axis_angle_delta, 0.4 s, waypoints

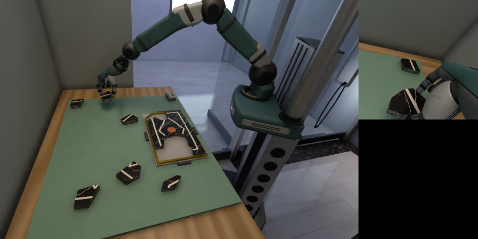R 730 160 85, -3 20 -98, 100 -8 -5, 29, tips 15 17 124, 15 77 125, 7 45 63. Base. Camera 261 866 515, 13 -82 -56, -97 -23 11

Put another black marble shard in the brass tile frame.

position: -5.2 3.1 0.9; rotation: -0.47 0.27 0.84 32.0; gripper: 1.3; thumb: 0.1 1.1 -0.2; index: 0.1 -1.1 -0.2; middle: 0.0 0.0 0.0
base: 0.0 0.0 0.0
